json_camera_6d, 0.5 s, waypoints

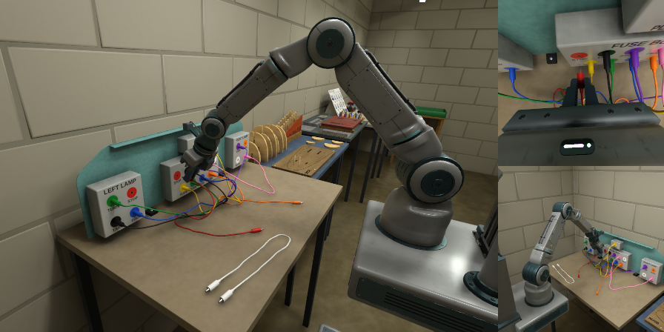R -195 37 876, -46 69 56, 51 -30 80, 12. Base. Camera 492, 4 -93 -37
{"arm": {"position": [-0.195, 0.037, 0.876], "rotation": [-0.724, -0.655, 0.216, 0.515, -0.304, 0.802], "gripper": 0.012}, "base": [0.000, 0.000, 0.000]}

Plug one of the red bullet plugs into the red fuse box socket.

{"arm": {"position": [-0.220, 0.030, 0.890], "rotation": [-0.723, -0.655, 0.221, 0.514, -0.296, 0.805], "gripper": 0.000}, "base": [0.000, 0.000, 0.000]}
